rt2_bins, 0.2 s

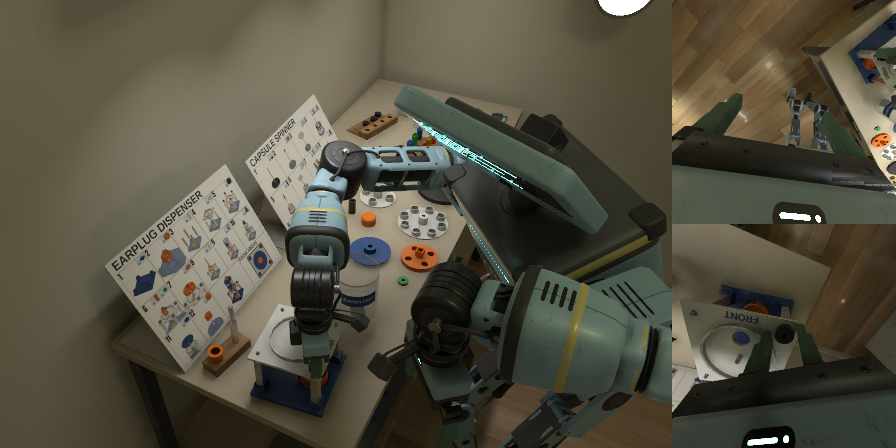R 509 39 153, 0 0 -100, 14 99 0, 34. L 398 291 356, 0 -1 -100, 0 -100 1, 110. Base. Camera 633 701 1048, -18 -75 -63, -97 23 1

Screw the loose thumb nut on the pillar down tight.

0 128 128 128 128 128 130 176 128 128 128 128 128 128 0 128 128 128
